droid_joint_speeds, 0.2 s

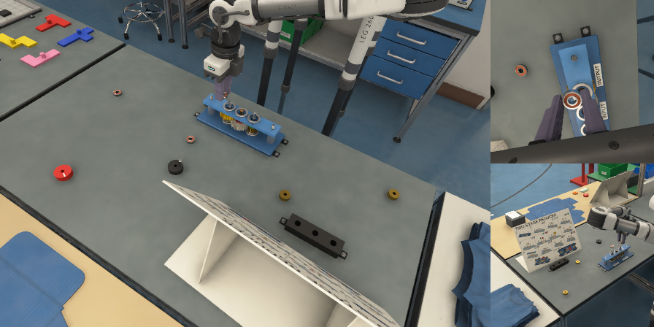R joints -52 108 99 135 84 71 10, 575 -79 119, 1 -1 -100, -100 -1 -1, 25. Torso joints 671. Base. Camera 1132 273 662, -56 -26 -79, -52 85 9

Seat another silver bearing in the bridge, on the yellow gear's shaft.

[-0.22, -0.10, -0.02, 0.22, 0.14, 0.07, -0.04, 1.00, 0.001, 0.000, 0.000, 0.00]
